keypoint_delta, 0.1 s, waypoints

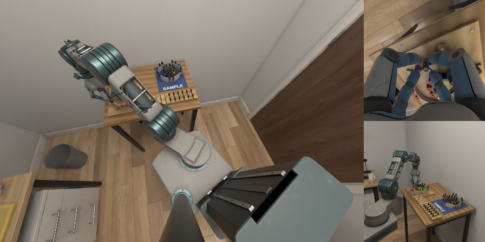R -454 591 474, 2 100 -4, 84 0 55, 34, tips 0 -26 158, 25 0 158, 0 27 158, -26 0 158. Base. Camera 651, 0 89 46, 100 0 0

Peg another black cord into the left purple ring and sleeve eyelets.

R500500500496500498504500503t500501499i500500499m500502501r500500500 B501500500
